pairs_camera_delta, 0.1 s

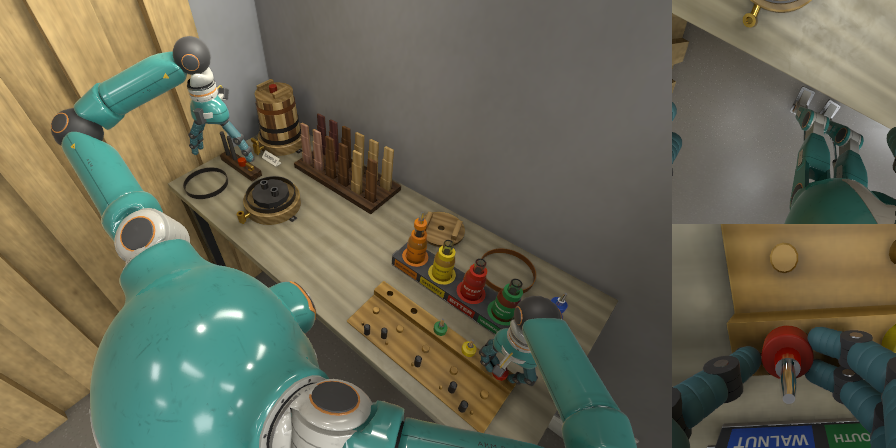R 369 324 857, 5 68 73, -71 -49 51, 28, tips 0 -23 145, 12 23 146, -12 20 147. L -280 -179 955, 5 69 72, 94 20 -26, 126, tips 0 75 145, 12 -74 147, -12 -74 147. Base. Camera 1726, -5 -69 -72

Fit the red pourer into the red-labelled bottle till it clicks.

R: position x=+0 y=+1 z=+0 rotation rx=-0.1 ry=+0.0 rz=+0.0 grip=-3 thumb thumb_x=+0 thumb_y=+4 thumb_z=+1 middle middle_x=+0 middle_y=+1 middle_z=+0 | L: position x=+0 y=+0 z=+0
